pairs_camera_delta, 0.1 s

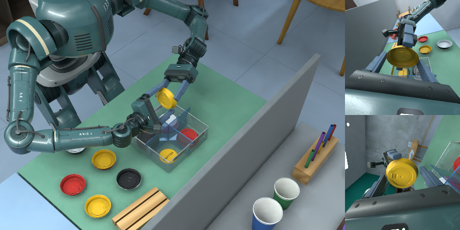R -24 -52 1493, 64 -55 53, 35 83 44, 91. L -15 -64 1499, -47 82 -32, -67 -10 73, 83. Base. Camera 2072, 3 -66 -75

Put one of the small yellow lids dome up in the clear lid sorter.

R: position x=+0 y=-1 z=+1 grip=-10 | L: position x=+0 y=+0 z=+0 grip=-3 | base forward=+0 left=+0 turn_left=+0.0
